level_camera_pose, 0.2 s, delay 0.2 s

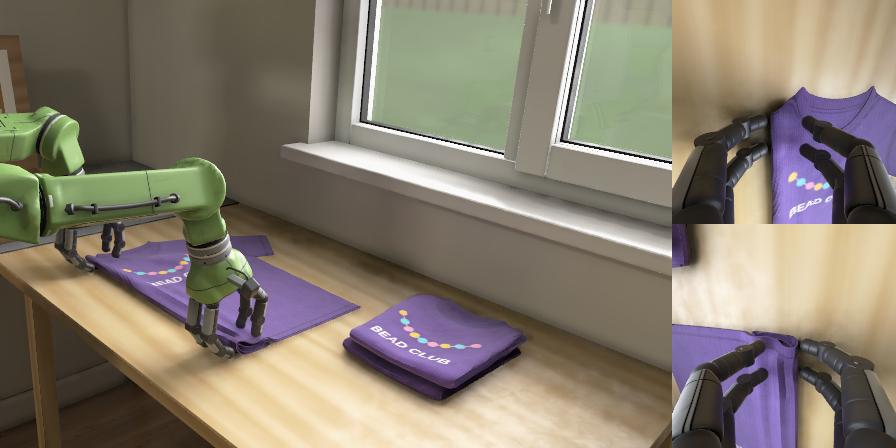R -122 488 878, 20 96 21, -65 29 -70, 38, tips 18 -27 146, 18 26 146, -18 27 147, -18 -27 146. L -425 489 1158, 19 96 21, 65 -28 70, 38, tips 18 27 147, 18 -27 147, -18 -27 147, -18 27 147. Base. Camera 513, 2 32 95, 100 -7 0
R469622470520596521435529430038t500500500i500500500m500500500r500500500 L394622540519596521565472570038t500500500i500500500m500500500r500500500 B500500500

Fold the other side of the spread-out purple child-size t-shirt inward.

R468622468517597518434525429037m500499500r500501500 L393622538517597518566476571036t500499500m500500499
